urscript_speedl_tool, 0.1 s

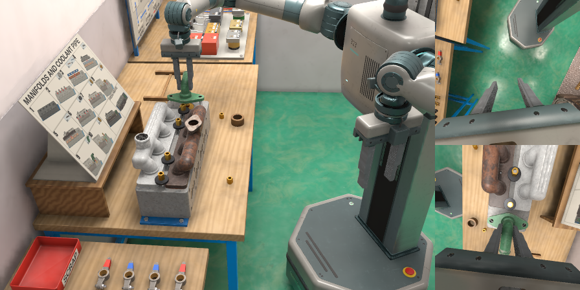R -147 778 1385, 0 100 0, -99 0 12, 29. L 324 681 766, 0 100 0, 95 0 31, 58. Base. Camera 970, -3 60 80, 100 4 0

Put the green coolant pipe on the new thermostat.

speedl(in_tool([-0.001, 0.002, 0.024, 0.00, 0.00, 0.00]), a=5) # right
rq_move(254) # right
speedl(in_tool([0.000, 0.000, 0.000, 0.00, 0.00, 0.00]), a=5) # left
rq_move(140) # left
set_base([0.000, 0.000, 0.00])
